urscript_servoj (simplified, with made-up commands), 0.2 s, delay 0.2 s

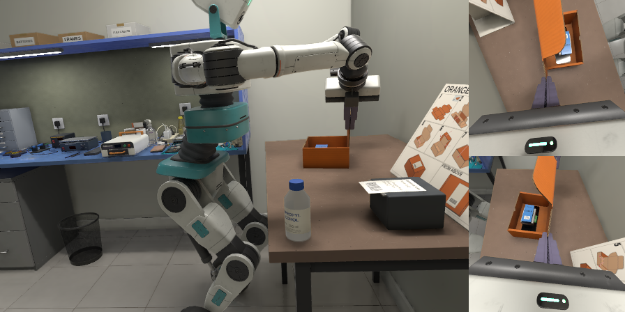R joints 86 53 -85 87 -56 71 -61, 507 -149 148, -2 67 -74, 100 1 -2, 2. L joints 95 37 -82 88 -76 89 -37, 504 125 174, -1 -27 -96, -100 -1 2, 2. Torso joints 271. Base. Camera 492 -1135 303, -32 92 -23, 95 31 -8
right: servoj([1.5056, 0.9182, -1.4749, 1.5245, -0.9732, 1.2308, -1.0660])
right: rq_move(252)
left: servoj([1.6514, 0.6486, -1.4283, 1.5315, -1.3288, 1.5544, -0.6487])
left: rq_move(252)
set_torso([0.271])
set_base([0.000, 0.000, 0.0000])

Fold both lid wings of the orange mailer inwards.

right: servoj([1.5177, 0.9856, -1.4944, 1.6579, -1.0440, 1.1099, -0.8880])
right: rq_move(255)
left: servoj([1.6581, 0.6727, -1.4338, 1.5854, -1.3505, 1.5242, -0.4900])
left: rq_move(255)
set_base([0.000, 0.000, 0.0002])
